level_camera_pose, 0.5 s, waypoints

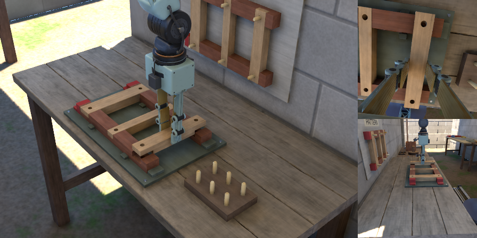R -23 816 1120, 0 100 0, 63 0 -78, 41. Camera 1693, 0 57 82, 100 0 0
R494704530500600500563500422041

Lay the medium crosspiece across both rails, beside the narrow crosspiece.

R494707530500600500563500422032
